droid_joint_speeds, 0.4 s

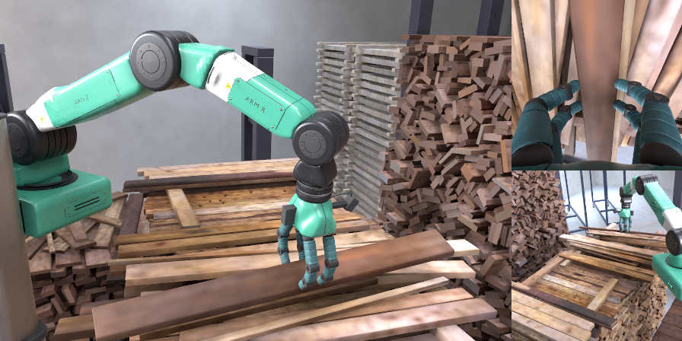R joints 85 58 59 6 69 38, 134 -606 133, 9 11 -99, -58 -81 -14, 48, tips 18 -30 146, 18 34 147, -18 34 147, -18 -30 146. Torso joints 861. Camera -522 -881 542, 83 47 -31, 50 -86 2

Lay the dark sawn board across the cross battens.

[-0.06, -0.08, 0.16, -0.01, -0.10, 0.07, 0.73, 0.000, 0.009, -0.006, 0.000, -0.012, -0.010, 0.000, -0.012, -0.010, 0.000, 0.013, -0.008, 0.000]
